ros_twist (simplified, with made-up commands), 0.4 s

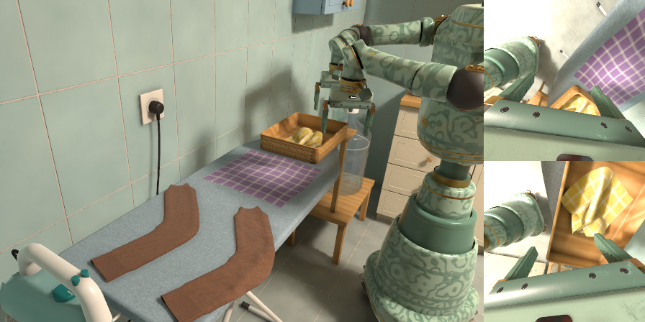R 466 -14 1026, 0 -1 -100, 100 -3 0, 110. L 472 230 1035, 0 -2 -100, 100 -3 0, 110. Base. Camera 716 1246 1416, 5 -90 -44, -100 -7 3

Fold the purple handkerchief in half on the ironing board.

right_twist: {linear: {x: 0.000, y: 0.000, z: 0.000}, angular: {x: 0.00, y: 0.00, z: 0.00}}
right_gripper: {position: 0.110}
left_twist: {linear: {x: 0.000, y: 0.000, z: 0.000}, angular: {x: 0.00, y: 0.00, z: 0.00}}
left_gripper: {position: 0.110}
cmd_vel: {linear: {x: 0.071, y: 0.184}, angular: {z: -0.220}}
